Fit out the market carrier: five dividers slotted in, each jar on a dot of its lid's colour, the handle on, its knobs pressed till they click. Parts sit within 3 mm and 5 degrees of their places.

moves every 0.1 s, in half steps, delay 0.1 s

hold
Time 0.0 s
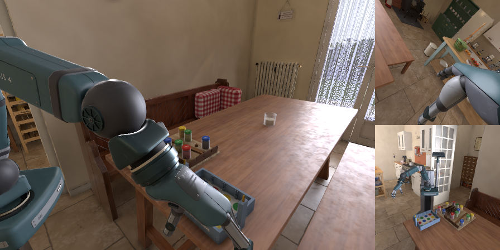C523 R505572294500600500591500459096t515488623i524605624m506606625e397508339

hold
Ri501500500
Ri502500500m501500500
Rm502500500
Rm502500500
hold
Ri501500500
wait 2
R500498500
R500492500e500492500
R500482500e500482500
R500474500e500472500
R500468500e500466500
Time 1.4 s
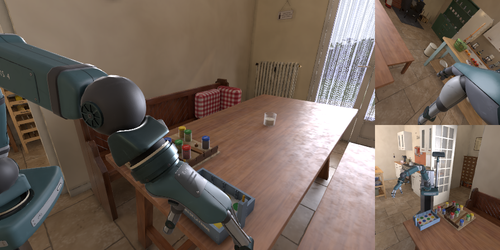C523 R505570294500600500591500459096t515488623i524605624m506606625e397507339

R500460500e500460500
R500452500e500456500
R500446500e498454501
R500448500e500456500
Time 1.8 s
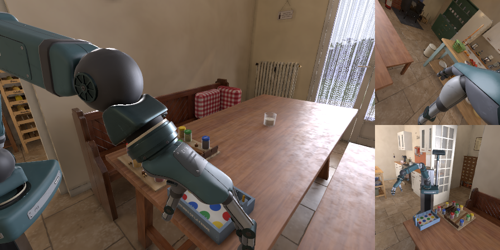C523 R505562294500600500591500459096t515488623i524605624m506606625e397499339

R500452500e500456500
R500456500e500456500
R500456500e500456500
R500456500e500456500
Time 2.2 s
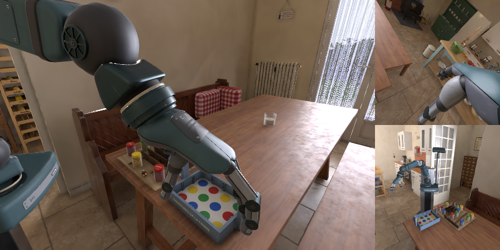C523 R505551294500600500591500459096t515488623i524605624m506606625e396489339

R500456500e500456500
R500458500e500456500
R500458500e500456500
R500458500e500456500
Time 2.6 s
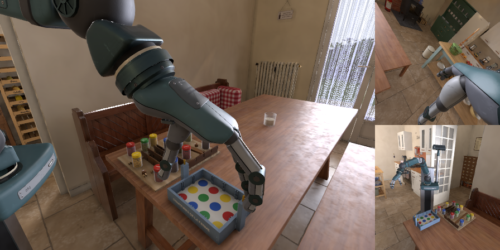C523 R505542294500600500591500459096t515488623i524605624m506606625e396480339

R500456500e500456500
R500456500e500456500
R500454500e500456500
R500458500e500456500
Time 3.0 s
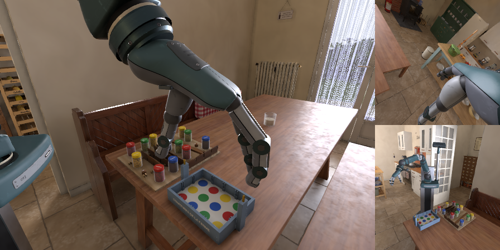C523 R505533294500600500591500459096t515488623i524605624m506606625e396471339

R500456500e500456500
R500456500e500456500
R500456500e500456500
R500458500e500456500
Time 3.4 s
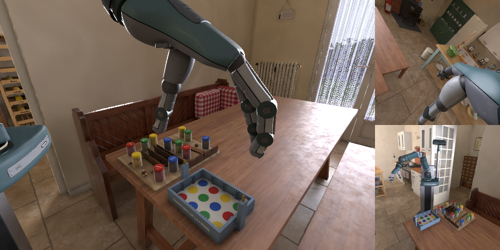C523 R505523294500600500591500459096t515488623i524605624m506606625e396462339

R500456500e500456500
R500456500e500456500
R500456500e500456500
R500458500e500456500
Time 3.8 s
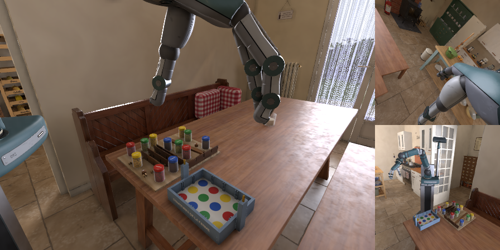C523 R505514294500600500591500459096t515488623i524605624m506606625e396452339

R500456500e500456500
R500456500e500456500
R500456500e500456500
R500458500e500456500
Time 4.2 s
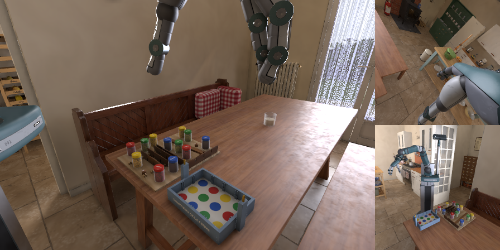C523 R505505294500600500591500459096t515488623i524605624m506606625e396443339

R500462500e500456500
R500470500e502460499
R500480500e502472499
R500490500e500488500
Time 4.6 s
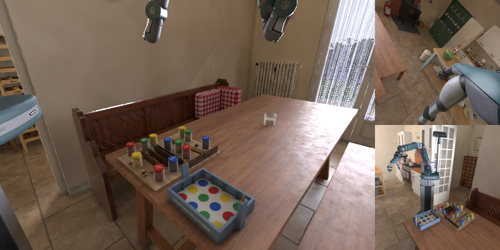C523 R505497294500600500591500459096t515488623i524605624m506606625e397434339

hold
hold
B502500503
B510500514
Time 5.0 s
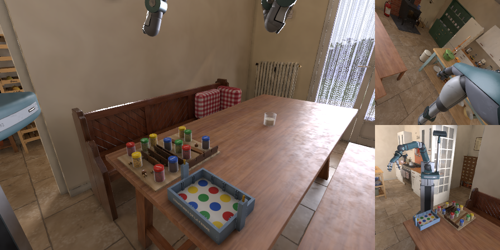C523 R505496294500600500591500459096t515488623i524605624m506606625e397433339

B522501531
R506502504 B534501548
R508502507 B542502560
B547503567
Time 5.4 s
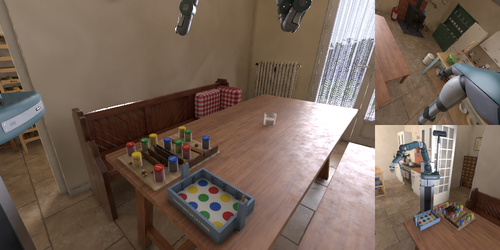C523 R516496309500600500594500466096t515488623i524605624m506606625e405433345

B549503571
B548503567
B544503561
B536502550
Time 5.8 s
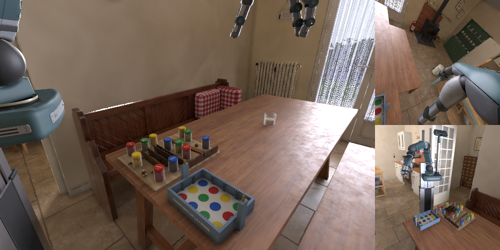C523 R541496349500600500599500485096t515488623i524605624m506606625e425433362

B525501534
R496498495 B512501516
B503500508
R497498495 B499500511
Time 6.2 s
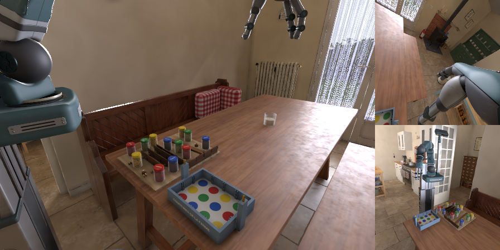C523 R552496373500600500600500496096t515488623i524605624m506606625e435433373

B499500522
R500500504 B500500534
R500500504 B500500544
B500500553
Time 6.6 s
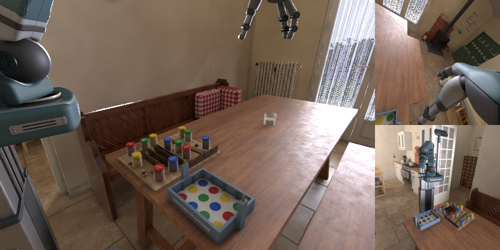C523 R551496382500600500600500502096t515488623i524605624m506606625e434433376

R498498501 B500500560
B500500567
B500500574
R501500502 B500500578
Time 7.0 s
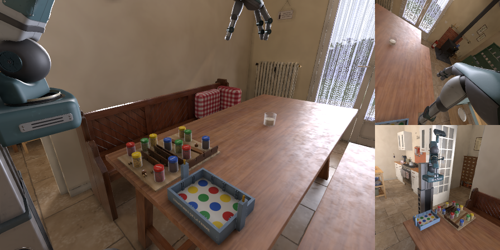C523 R545496410500600500598500519096t515488623i524605624m506606625e431433384

B500500581
B500500582
B500500583
B500500582
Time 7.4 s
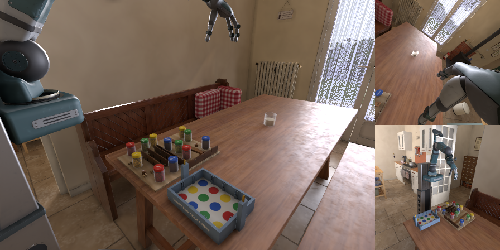C523 R531496447500600500591500541096t515488623i524605624m506606625e426433395

B500500579
B500500576
B500500570
B500500563
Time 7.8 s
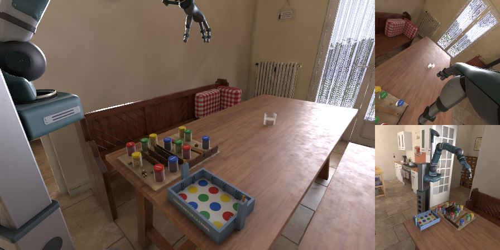C523 R508496479500600500579500561096t515488623i524605624m506606625e418433405

R499500498 B500500555
B500500546
B500500537
R500500500 B500500527
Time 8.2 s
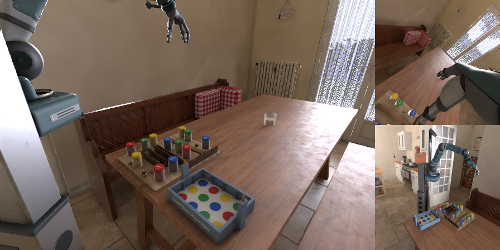C523 R488496498500600500568500573096t515488623i524605624m506606625e411433410

R502500499 B500500516
R504500498
hold
hold
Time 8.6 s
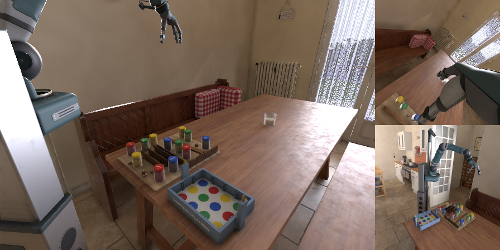C523 R481496503500600500564500577096t515488623i524605624m506606625e409433411

R498500501
hold
hold
R502508495t500502501i500497501m500498500
R506520488t500511501i500485501m500488500
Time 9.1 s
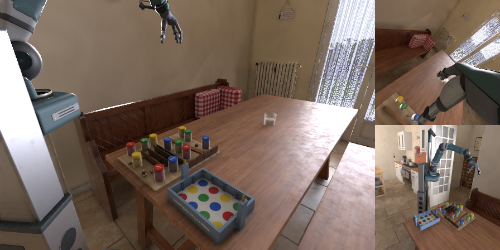C523 R481496503500600500564500577096t515488623i524605624m506606625e409433411

R509540478497502499500t500512501
R514556469496502500500t500512501i500488500m500488500
R519576460496502500500t500509501i500490500m500488500
R522588452496502500500i500489500m500488500
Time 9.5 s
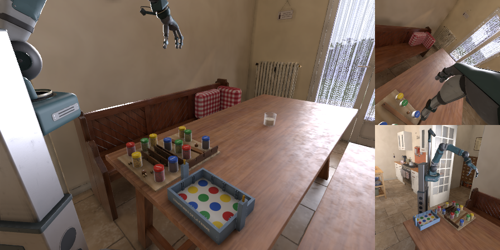C523 R483504499500600498565501576079t515499625i524590626m506595625e410432411

R522596448495504498500t500502498i500489500m500488500
R521596446495504498500t500506499i500489500m500488500
R519596447493502499500t500508499i500488500m500488500
R517596448494502501500t500510500i500487500m500488500
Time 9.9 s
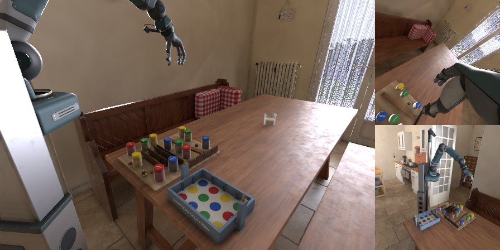C523 R487523489501600495567503574058t515506625i524578626m506580625e413434410

R517596448494504501500t500511500i500488500m500488500
R516596446496504500500t500511500i500494500m500489500
R514596445496502500500t500511500i500496500m500494500
R512596446494502501500t500511500m500497500
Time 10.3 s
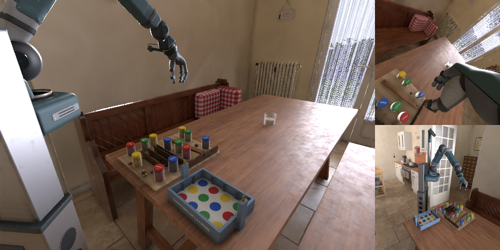C523 R491543478500600491568506573032t515518625i524564626m506565626e419437412

R510598447494502501500
R511598448496502500500t501509498i499494498m500495498
R510598447496502500500t500504500i500499500m500499500
R508596447494502501500t500508498i499496499m500496499
